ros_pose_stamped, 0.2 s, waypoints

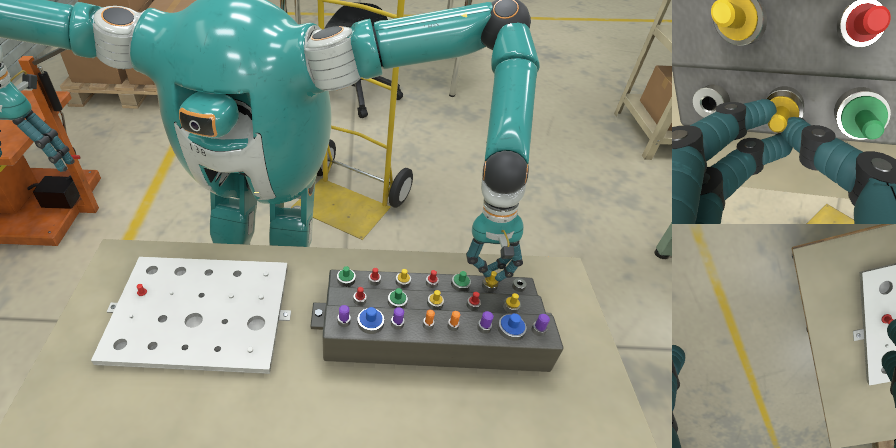R 340 -285 276, 0 0 -100, 0 100 0, 126, tips 0 -75 146, 12 74 147, -12 74 147. L 252 604 83, 4 11 -99, 17 -98 -10, 0, tips 0 7 144, 12 -13 147, -12 -1 144. Base. Camera 960 456 830, -71 -17 -69, -23 97 0
right_pose: {position: {x: 0.3399, y: -0.2851, z: 0.2764}, orientation: {x: 0.000, y: 1.000, z: 0.000, w: 0.001}}
right_gripper: {position: 0.1261}
right_thumb: {thumb_x: 0.0000, thumb_y: -0.0749, thumb_z: 0.1456}
right_index: {index_x: 0.0115, index_y: 0.0737, index_z: 0.1467}
right_middle: {middle_x: -0.0115, middle_y: 0.0737, middle_z: 0.1467}
left_pose: {position: {x: 0.2524, y: 0.6037, z: 0.0828}, orientation: {x: -0.995, y: -0.085, z: -0.023, w: 0.053}}
left_gripper: {position: 0.0000}
left_thumb: {thumb_x: 0.0000, thumb_y: 0.0071, thumb_z: 0.1443}
left_index: {index_x: 0.0115, index_y: -0.0131, index_z: 0.1466}
left_middle: {middle_x: -0.0115, middle_y: -0.0014, middle_z: 0.1436}
base: {forward: 0.0000, left: 0.0000, turn_left: 0.000}

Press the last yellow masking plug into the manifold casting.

right_pose: {position: {x: 0.3402, y: -0.2851, z: 0.2762}, orientation: {x: 0.000, y: 1.000, z: 0.000, w: 0.001}}
right_index: {index_x: 0.0115, index_y: 0.0736, index_z: 0.1468}
right_middle: {middle_x: -0.0115, middle_y: 0.0736, middle_z: 0.1468}
left_pose: {position: {x: 0.2528, y: 0.6027, z: 0.0751}, orientation: {x: -0.995, y: -0.084, z: -0.024, w: 0.054}}
left_thumb: {thumb_x: 0.0000, thumb_y: -0.0039, thumb_z: 0.1387}
left_index: {index_x: 0.0115, index_y: 0.0027, index_z: 0.1398}
left_middle: {middle_x: -0.0115, middle_y: 0.0019, middle_z: 0.1420}
base: {forward: 0.0001, left: 0.0000, turn_left: 0.000}
